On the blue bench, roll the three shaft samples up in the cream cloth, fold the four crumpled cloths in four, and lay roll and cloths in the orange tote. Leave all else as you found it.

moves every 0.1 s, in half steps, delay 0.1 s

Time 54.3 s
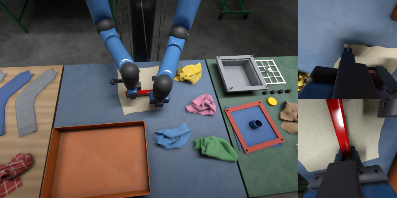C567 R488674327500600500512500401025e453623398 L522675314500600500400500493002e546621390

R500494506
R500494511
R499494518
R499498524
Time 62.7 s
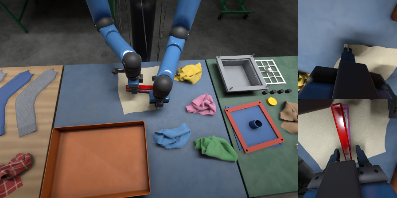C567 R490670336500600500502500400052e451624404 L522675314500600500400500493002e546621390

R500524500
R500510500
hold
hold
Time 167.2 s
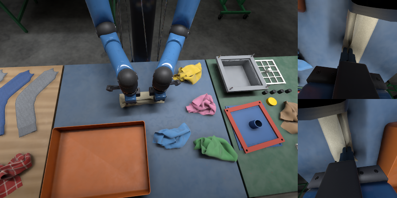C567 R487669316500600500513500401002e456620388 L520669320499600500487500599005e547622394

L502510499
R499514496500500500500
hold
R499514498
hold
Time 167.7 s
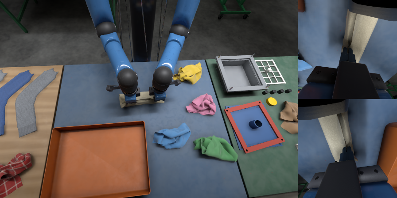C567 R487669316501600500513500401002e456620388 L520669320499600500487500599006e547622394

hold
R499510498 L502504499
R499504498 L503500501
R498496501 L501492502
R498488505 L500484506
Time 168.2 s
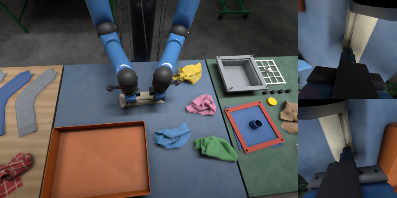C567 R487669316501600500513500401002e456620388 L520669320499600500487500599005e547623394

R497482510 L500480511499500498495
R497480514 L500480515
R499484518 L498482516
R499486518 L496486517
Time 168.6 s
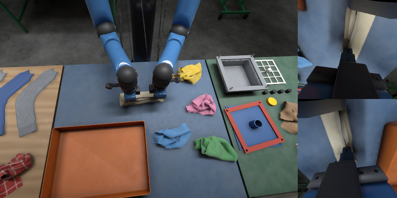C567 R487665317500600500513500401002e456621390 L520665322500600500487500599004e547623395

R497488519 L497488519
R497490519 L499490520
R498492516 L500492515
R498496512 L498496512
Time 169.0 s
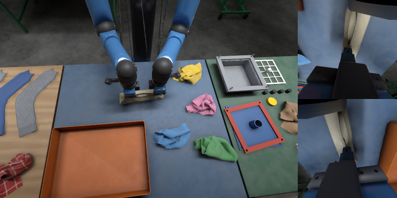C567 R486662322500600500513500401002e454622393 L520662326500600500487500599003e548623399

R500498504 L498498505
hold
hold
R500500500
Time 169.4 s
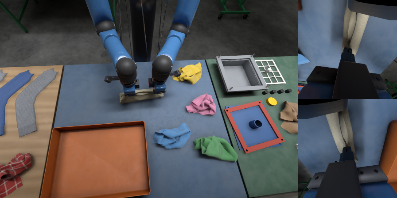C567 R486662323500600500513500401002e454622394 L520662327500600500487500599003e548623399

hold
R501496502498500501500 L501496502
R499492503 L501492502498500501500
R500486504496500500500 L500486504494500500500
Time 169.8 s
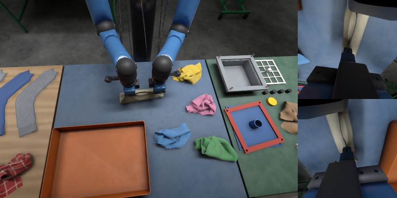C567 R486661323500600499513499401002e454622394 L520661327500600500487500599003e548623399

R500482504493500499500 L500482504493500499500
R500482506491500499500 L500480504493500499500
R499482507491500499500 L500480504491500499500
R500484504 L500486504
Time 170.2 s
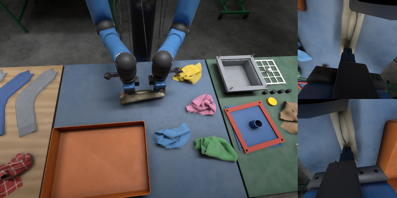C567 R486658324501600495513495401002e453623396 L520658328500600495487505599003e548624401

R501490502497500499500 L499492503497500499500
R500496500
L500498500
hold
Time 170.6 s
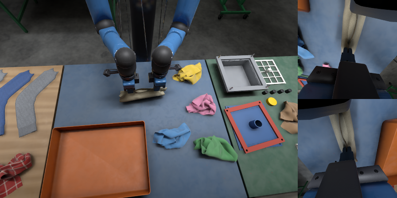C567 R486656324501600492513492401002e453623398 L519656328501600492487508599003e549624402

L501498502498500501500
R500498500498500501500
hold
hold
